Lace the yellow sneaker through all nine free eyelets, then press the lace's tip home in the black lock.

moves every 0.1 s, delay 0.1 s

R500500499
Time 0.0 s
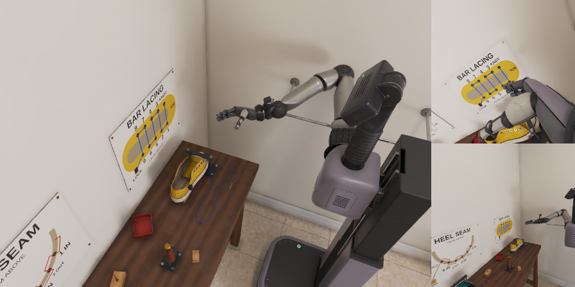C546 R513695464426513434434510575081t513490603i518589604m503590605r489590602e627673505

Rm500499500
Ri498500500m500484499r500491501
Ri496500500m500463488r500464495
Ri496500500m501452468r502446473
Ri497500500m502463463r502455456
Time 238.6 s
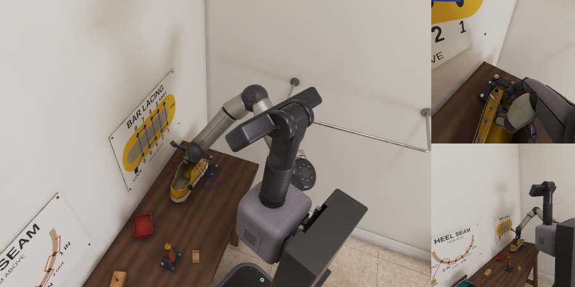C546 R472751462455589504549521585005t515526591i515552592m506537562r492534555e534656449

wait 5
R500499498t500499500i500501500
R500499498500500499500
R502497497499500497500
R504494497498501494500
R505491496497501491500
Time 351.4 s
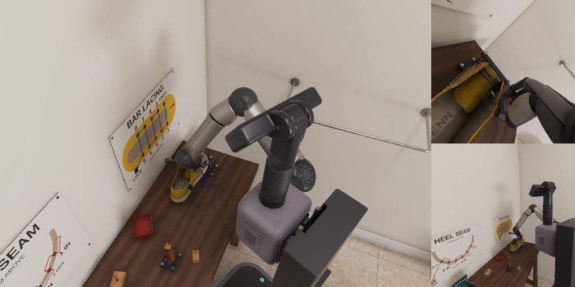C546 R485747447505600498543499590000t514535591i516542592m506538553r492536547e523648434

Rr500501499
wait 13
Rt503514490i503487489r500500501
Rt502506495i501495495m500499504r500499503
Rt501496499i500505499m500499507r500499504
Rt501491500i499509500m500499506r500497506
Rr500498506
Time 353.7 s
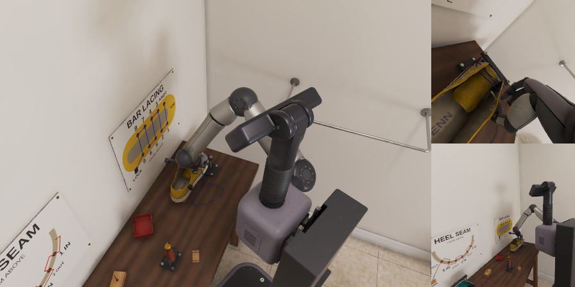C546 R485747447505600498543500590005t515527591i515552592m506537562r492534555e523648434

hold
R500499500
hold
R500497500
R500493499
R500487499
R500482499
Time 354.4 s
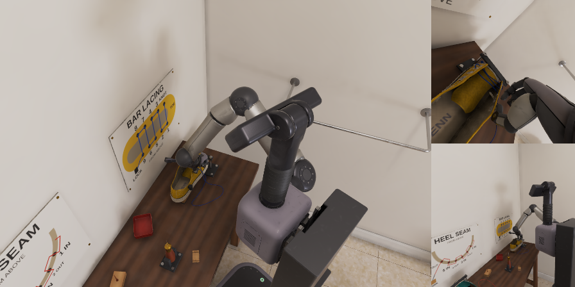C546 R485745447505600498543500590005t515527591i515552592m506537562r492534555e524647434

R498481500498500497500
R493486500493500492500
R488491502489500488500
R485496503486499485500
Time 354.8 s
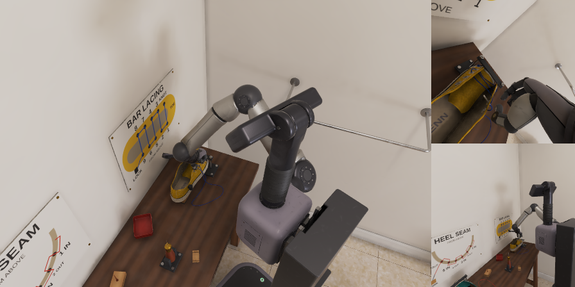C546 R484740447512599492543502590005t515527591i515552592m506537562r492534555e525647435

R485498503487499485500
R488499501489499488500
R493500500493500492500
hold
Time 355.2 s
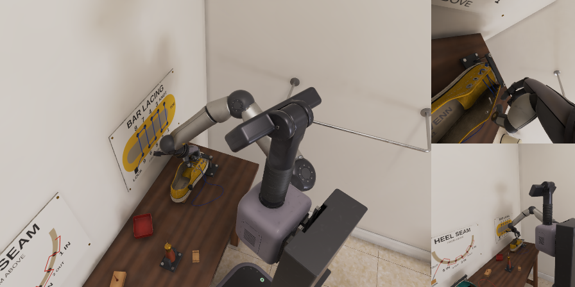C546 R480739448527594478543508590005t515527591i515552592m506537562r492534555e521654437

R499499499
hold
hold
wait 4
R500501500504501504500
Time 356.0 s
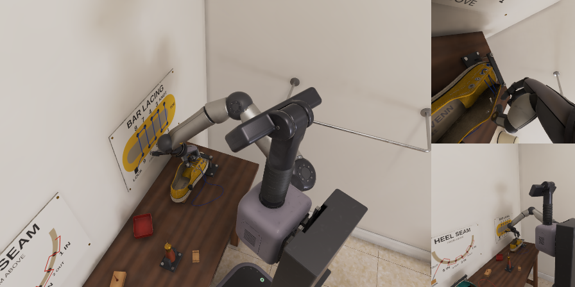C546 R479739448528593478544508590005t515527591i515552592m506537562r492534555e520654437

R501504501508502509500
R501506502513502514500e504485491
R502508501516503517500
R502510500514503515500
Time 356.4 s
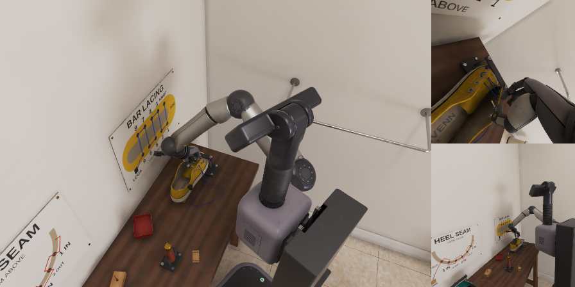C546 R479741449514598490545503589005t515527591i515552592m506537562r492534555e521650435

R502512499509502511500
R502512500505501505500
R501511500t500505500i501496500
Rt500506500i501495500
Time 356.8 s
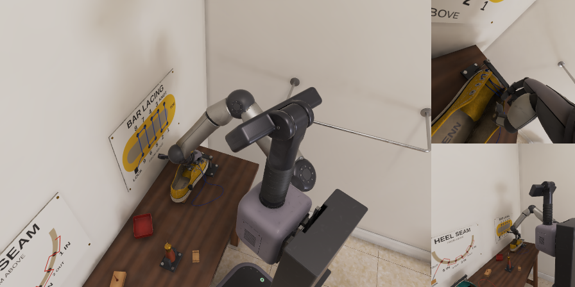C546 R479746449505600498547499588002t515529591i515551592m506537562r492534555e520650433

R500503499i501495500
Ri500495500
Rt500503500i500495500
Ri500495500
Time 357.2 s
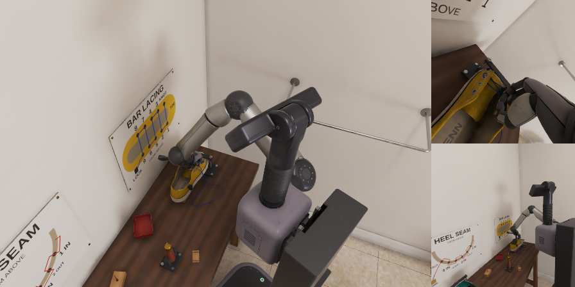C546 R479747449505600498547499588000t515533591i516546592m506537562r492534555e520650433

Rt500499499i500499499
Rt501503497i501496497m500500499r500500499
Rt500505496i501495496m500500498r500500498
Rt500506497i501494497
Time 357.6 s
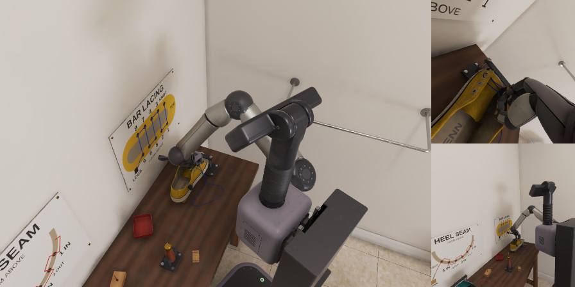C546 R479747449505600498547499588000t515533590i516544592m506537561r492534555e520650433

Rt500507497m500500498r500500498
Ri502493497r500501498
Rt501508496i502493496m500500498
Rt501509496i501492495
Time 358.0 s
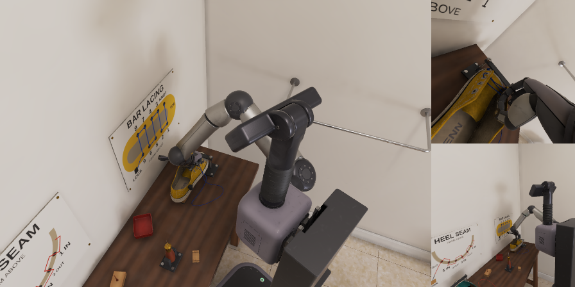C546 R479747449505600498547499588000t515533591i520542592m506537559r492534552e520650433

Rt501510495
hold
Rt503511493i500491493m500500499r500500499
hold
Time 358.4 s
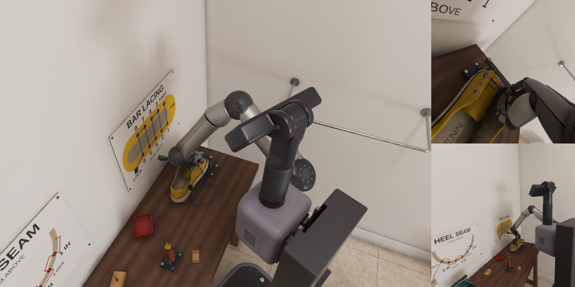C546 R479747449505600498547499588000t513533591i516543592m506537558r492535552e520650433

Rt505512492i502490492
hold
Rt504513492i501489492m500500499r500500499
hold
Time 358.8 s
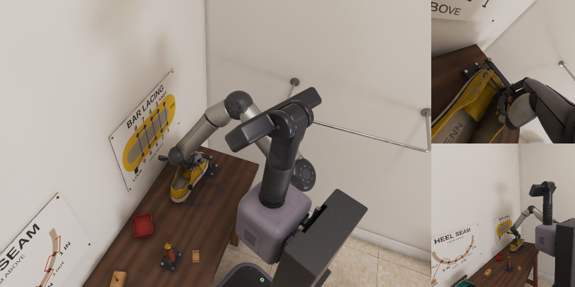C546 R479747449505600498547499588000t513533591i516544592m506537557r492535551e520650433

Rt505515491i502488491
Rt506515490i503487490
hold
Rt506516489i503486489m500500499
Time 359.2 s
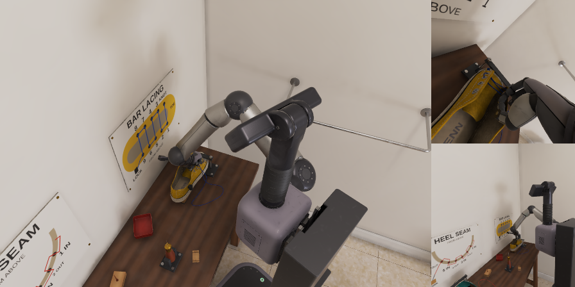C546 R479747449505600498547499588000t513533591i516544592m506537557r492535550e520650433

hold
Rt506518488i503485488r500501499
hold
Rt507519487i504484487m500500499
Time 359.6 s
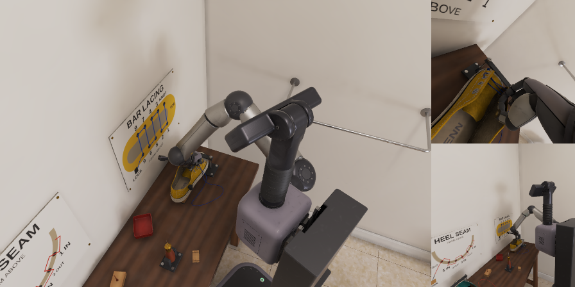C546 R479747449505600498547499588000t513533591i516544592m506537556r492535550e520650433

hold
Rt507519486i504483486r500500499
hold
Rt507520485i504482485m500501499
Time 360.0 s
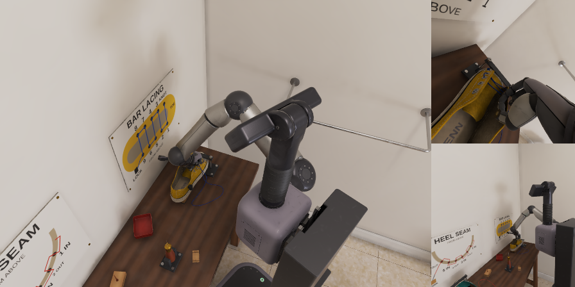C546 R479747449505600498547499588000t513533591i516544592m506537555r492536549e520650433

hold
Rt508521484i505481484
R500499500
R496500501500498501500t508522483i505481482r500500499
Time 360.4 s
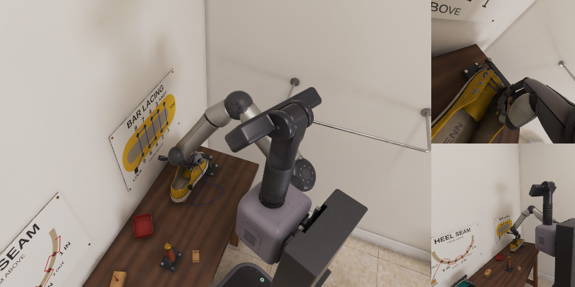C546 R479747449505600498547499588000t513533591i516543593m506538554r492536548e520650433

R492500502501497503500
R489499504503498507500t508523482i505480481m500500499
R489497504504499512500t508523481i505479480
R490493505506501521500
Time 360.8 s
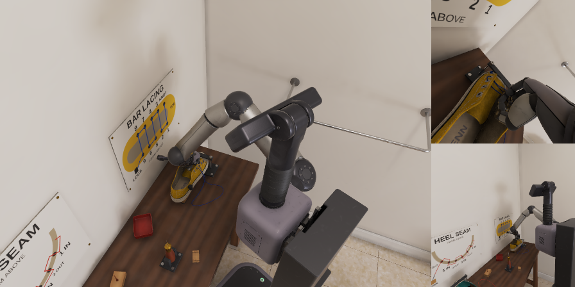C546 R476747450498600501545500589000t513534590i516543593m506538554r492536548e520650432

R491488504506501529500
R495485503505500535500
R498483502504499536500
R500479499505498535500
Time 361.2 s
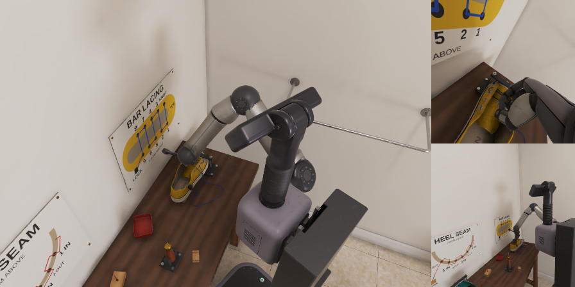C546 R472742453461592508543510590000t513534590i516543593m506538553r492536548e526642431

R501474496507499533500
R501460491512500528500
R501447487517503523500
R500438484520505520500
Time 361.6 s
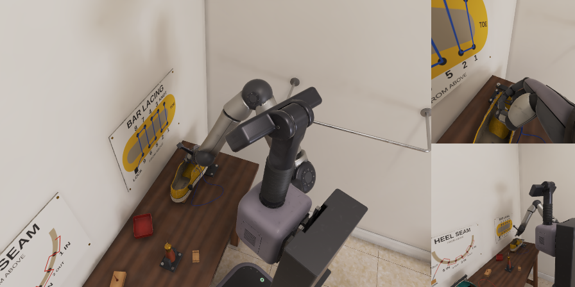C546 R472729451432571518538513591000t513534591i516543593m506538553r492536548e533635426

R501435484520506520500
R501434484519506520500
R502434485518506521500t509523481i506480480m500500499r500501499e520486486
R501435485516506521500e521494504
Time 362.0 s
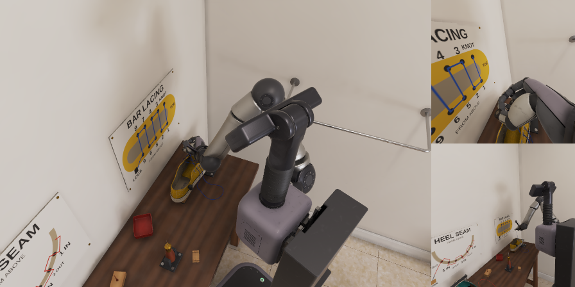C546 R472705446420546538543501590000t513534591i516543593m506538553r492536547e539627416

R501437486514505522500e521500519
R500442488512504520500e518504522
R500451490509503518500t502519486i504484486m499500501e513503515
R500465492507502513500i504483486r500499501e508500505
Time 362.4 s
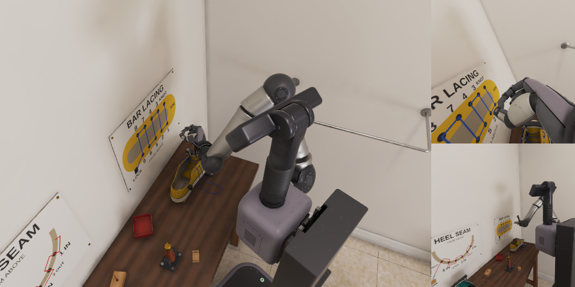C546 R472684442414520547548499588000t516535590i516542591m506538552r492536547e546627422

R500477495504501509500t502520485
R499487497502501505500m500500501
R499494498t502519486i504484486
Rt502518487i504484487
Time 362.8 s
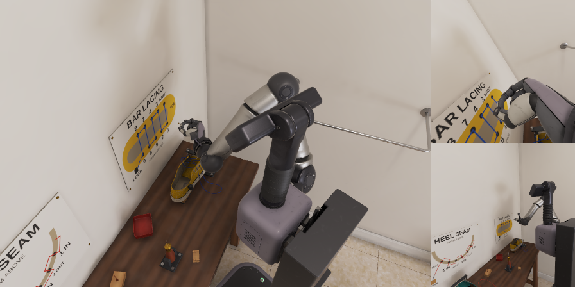C546 R472677441413511549549500587000t516535591i516542591m505538554r492536548e548627422

Rt501515489i503487489m500501498r500501499
Rt501512492i503490492r500501498
Rt500509493i502493494
Rt500505496i502496497m500501498r500501498
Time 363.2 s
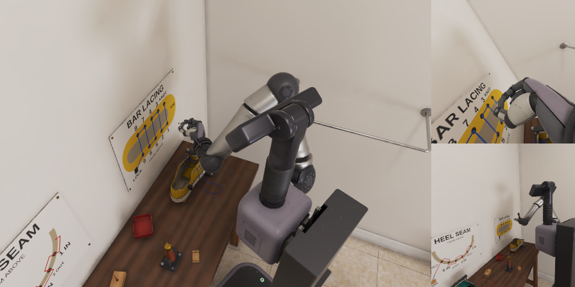C546 R472677441413511549549500587000t516535590i516542591m505539552r492536546e548627422

Rt499499499i501501500
Rm500499501r500500501
Rm500498504r500499503
Ri499500499m500498505r500498504
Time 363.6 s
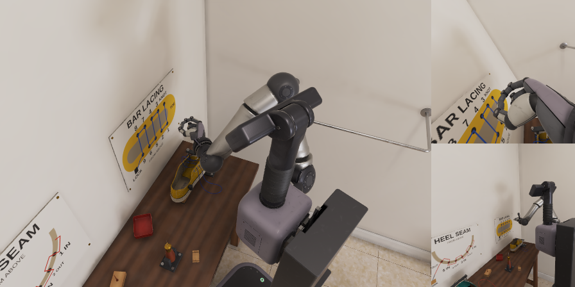C546 R472677441413511549549500587000t515534590i517544591m505538552r492536546e548627422

Rt500503498i500498498m500499504r500498504
Rt502512492i502489492
Rt503518486i503484486m500500501r499500500
Rt502513491i503488491m500500498r500501498
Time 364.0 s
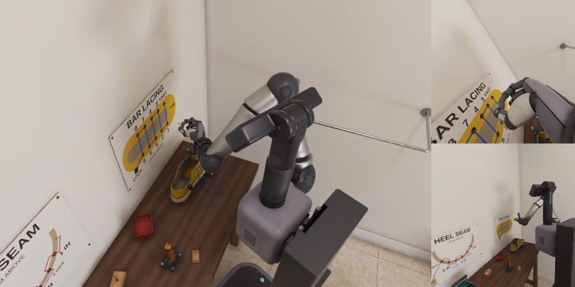C546 R472677441413511549549500587000t515535589i516543590m505537556r492535550e548627422

Rt501509494i502492495
Rt500504497i501497498r500501498
Rt500499500i501501501m500500498r500501498
Rm500501499r500501499
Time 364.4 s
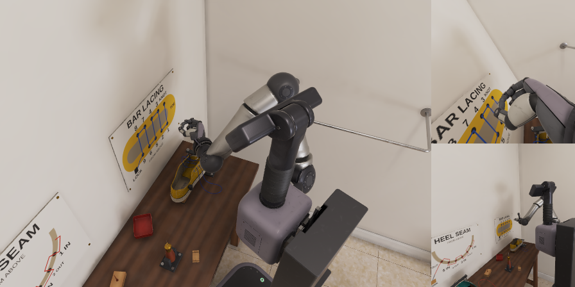C546 R472677441413511549549500587000t515534589i517543590m505537554r491536547e548627422

Rt500499500m500500501r500500501
Rt500501499i500499499m500500503r500499503
Rt502510493i502491493
Rt504518486i504484485m500500501
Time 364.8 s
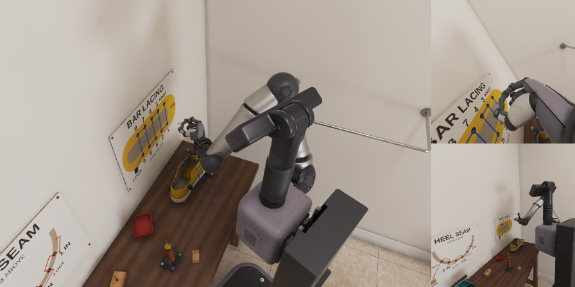C546 R472677441413511549549500587000t515534588i517543590m505537556r492535549e548627422

Rt505520484i505483484m500500499r500500499
Rt503516489i504487490m500500498r500501498
Rt502511492i503490493m500500498
Rt502507495i502494496m500500498r500501498
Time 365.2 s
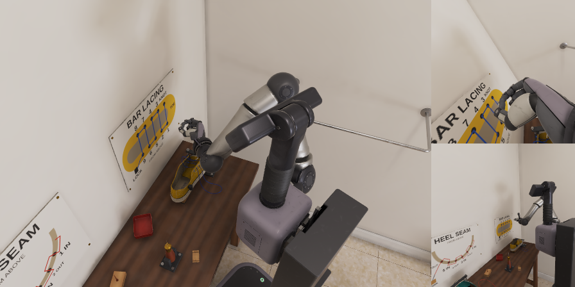C546 R472677441413511549549500587000t515535588i516543589m505537554r492536548e548627422

Rt500502498i501499499m500500498r500501498
Rt500498500i501502501m500500498
Rm500501500r500499500
Rm500500502r500499502
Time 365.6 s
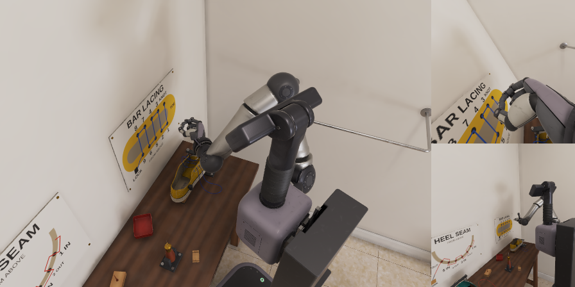C546 R472677441413511549549500587000t515533588i517544590m505537552r492537546e548627422

Rt501505498i501495498m500500504r500498504
Rt500499502i499502502m500499510r500498509
Rt500499502i499501502
R500501500500500499500t499490502i497510502r500499505
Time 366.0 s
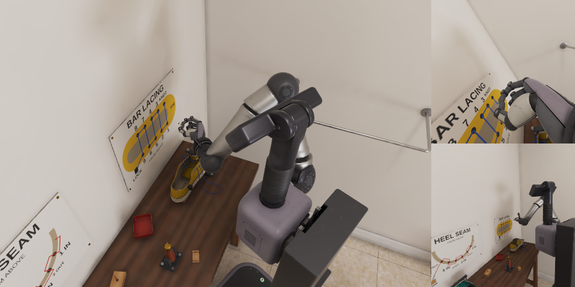C546 R472677441413511549549500587000t515533589i517545591m505536561r492534554e548627422

R499505501499499495500t500489501i498512501e502505510
R499511503498498490500i498510500e504508519
R499520507495496481500t500496500e508509522
R499529511492494473500
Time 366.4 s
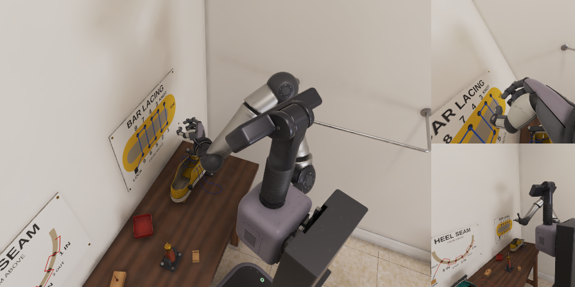C546 R472681442414521547547497588011t515523590i515556592m505537563r492534555e549629427

R499536513490491469500i500499500
R499539514489488468500i500499500
R498542516488485468500
R498544517487483469500
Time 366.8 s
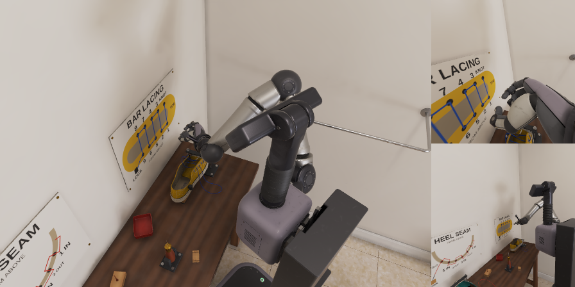C546 R472696447424558531534493594010t514523590i515555592m505537563r492534555e553632434

R498546518487480471500t500501501i500499500
R498548519487478474500
R499550522488475477500t500501500
R499552524489472479500
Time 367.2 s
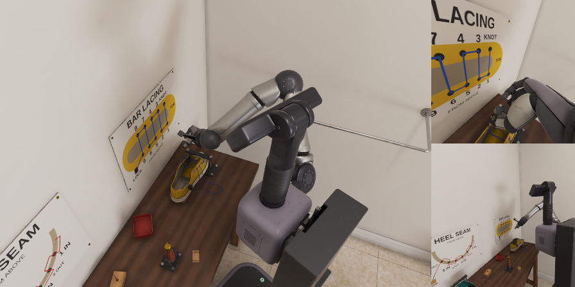C546 R472714453443582503508502600009t514524591i515555592m505537563r492534555e557639443

R499554525491468483500
R499553525493467488500
R500548522496469492500
R501540518498473496500
